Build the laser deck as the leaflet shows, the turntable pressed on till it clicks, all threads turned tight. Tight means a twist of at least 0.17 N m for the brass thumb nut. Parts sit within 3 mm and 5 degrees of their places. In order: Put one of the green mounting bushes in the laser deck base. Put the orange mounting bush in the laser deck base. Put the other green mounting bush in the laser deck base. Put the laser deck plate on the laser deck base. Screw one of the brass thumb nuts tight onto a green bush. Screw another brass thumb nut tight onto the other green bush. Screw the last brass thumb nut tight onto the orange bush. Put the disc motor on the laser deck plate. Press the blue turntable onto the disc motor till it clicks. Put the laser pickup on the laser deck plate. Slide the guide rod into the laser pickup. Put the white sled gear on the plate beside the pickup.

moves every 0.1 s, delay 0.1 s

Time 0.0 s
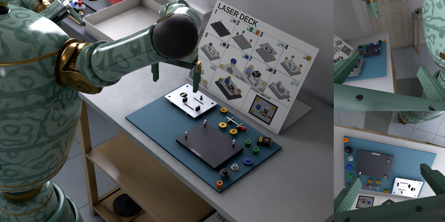C540 R505733553500600499408500540110e505650486 L422736620566522428426539445110e322744629

hold
B502504502
B506515507
B512529512
R496498503 B517541517
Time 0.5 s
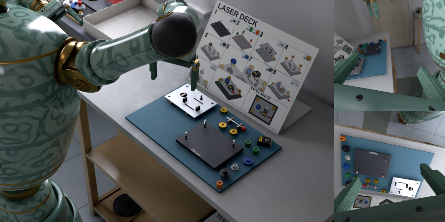C540 R502734557499600500408499539110e503650489 L418736624567523429427539444110e319744630

L497500503 B520548521
B521550522
B519547520
B516539517
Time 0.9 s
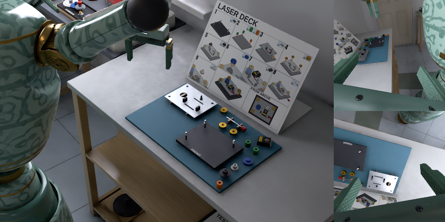C540 R483733581500600499405500533110e490650512 L395736642571522433431539439110e298744642

B511528512
B506514506
hold
hold
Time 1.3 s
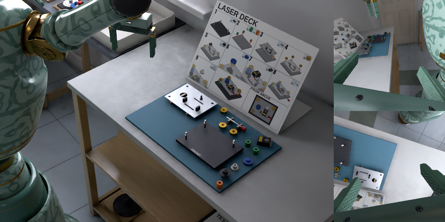C540 R474733592500600499405501530110e481650525 L384736651573522436433540437110e284744648

hold
hold
hold
hold
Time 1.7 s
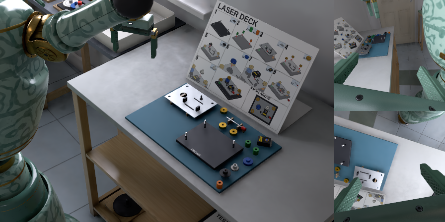C540 R474733591500600499405500530110e481650525 L384736650573522435433539437110e285744648

hold
hold
hold
hold
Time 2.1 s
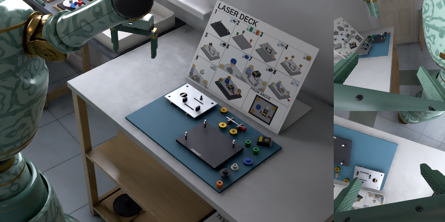C540 R474733591500600499405500530110e481650525 L385736650573522435433539437110e285744648

R500500501
R499501503501500500500
R498503506503501501500e502501502
R498505508504502502500e502501504
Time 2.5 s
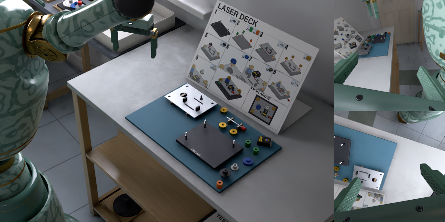C540 R474734592500600501405499530110e482650526 L385736650573522436433539437110e285744648

R497507511505502502500e504501506
R496508515506502503500e506503507
R494508517507503504500e506504508
R493510520508504505500e507505509
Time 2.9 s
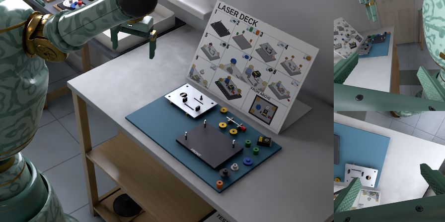C540 R472738599494599510406491534110e484651529 L385736650573522435433539437110e285744648

R491511522509505506500e508505510
R490511524510506507500e509506511
R488510526511507508500e510508511
R486510527512508510500e510509511
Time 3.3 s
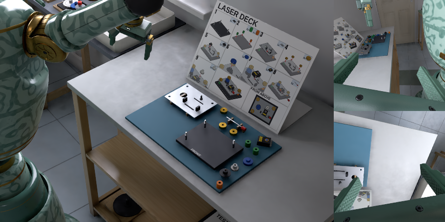C540 R468742608487597522410479539110e487653533 L385736650573522436433539437110e285743648

R485510528513509512500e510511512
R484509529513511514500e511512512
R482507529513512516500e511514512
R482505529513513518500e512516510
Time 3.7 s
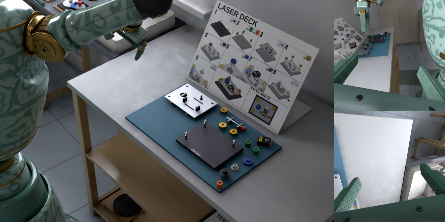C540 R461747620473587542423455546110e492657539 L385736650573522436433539437110e285743648

R483503528514514520500e511518511
R485500526514515522500e510518510
R487497524514516524500e510520509
R490495522514517525500e510522508
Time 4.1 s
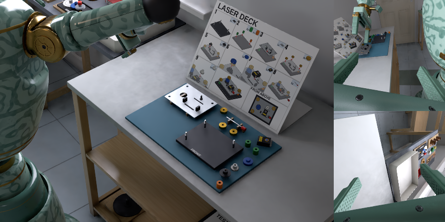C540 R454748632461566563453426548110e496665544 L385736650573522436433539437110e285744648

R493493518514517527500e509524507
R498489516515517527500e509526502
R504482517520516525500e509534498
R515472517528516520500e508543491
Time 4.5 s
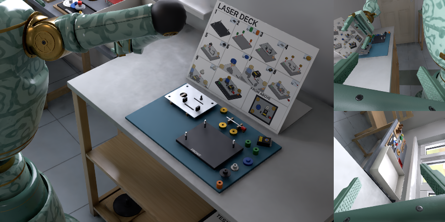C540 R451743641459533585499407536110e501675547 L385736650573522436433539437110e285744648

R528466511533519513500e505550482
R541465499535523509500e498552473
R553468484534527506500e494550469
R559473467532530502500e488546465
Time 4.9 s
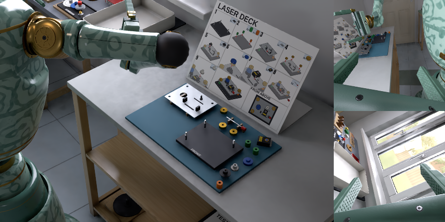C540 R466730644486482597523404485110e503695540 L385736650573522436433539437110e285744648

R562477449530534499500e482541459
R574478437527542497500e477537457
R592473441522548502500e477532466
R600473451517546510500e482527480
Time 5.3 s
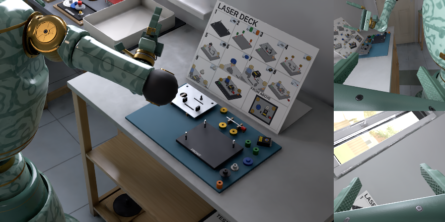C540 R497719622536444574499420440110e496712523 L385736650573522436433539437110e285744648

R596479452515542517500e486525490
R587489446514539521500e487526495
R575499440514535524500e486526496
R563509435515531526500e486525498
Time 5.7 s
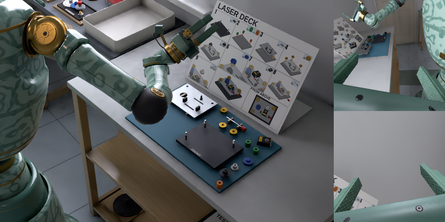C540 R538712601582449525478431431110e489722517 L385736650573522436433539437110e285744648

R551519435516528527500e487524500
R540527439516525529500e488524502
R530534443517521529500e488523504
R519539450518517529500e487523505
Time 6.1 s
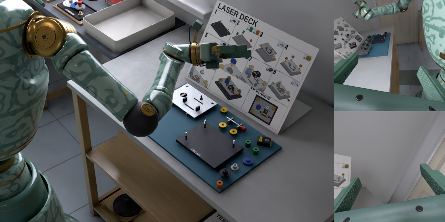C540 R561724570597492477477439424110e482734516 L385736650573522436433539437110e285744648

R511542457518514528500e488522506
R504544466518511527500e489520507
R499543475518508526500e489519508
R495540482518506523500e490517508
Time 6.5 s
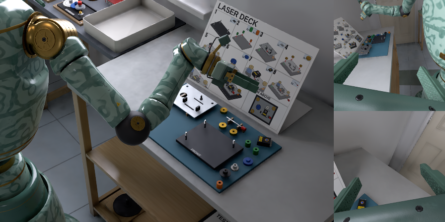C540 R564740556588533465484451414110e478741517 L385736650573522436433539437110e285744648

R491538487518504521500
R489534493517502519500
R488529498516500517500
R488526500515500515500
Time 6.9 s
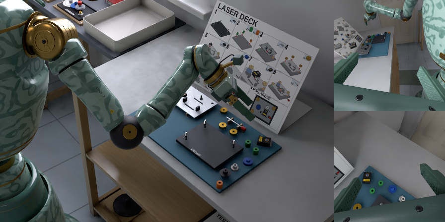C540 R560757551570567474493471405110e473748520 L385736650573522436433539437110e285744648

R489521502514500512500
R490518504513499510500e493509508
R490514504511499509500e494508507
R492510504509499507500e496506505
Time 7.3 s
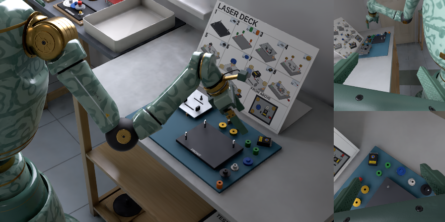C540 R555766552557582491498490401110e470753523 L385736650573522436433539437110e285743648

R494508503507499505500e497505504
R495506503505499504500
hold
R499501500501500501500
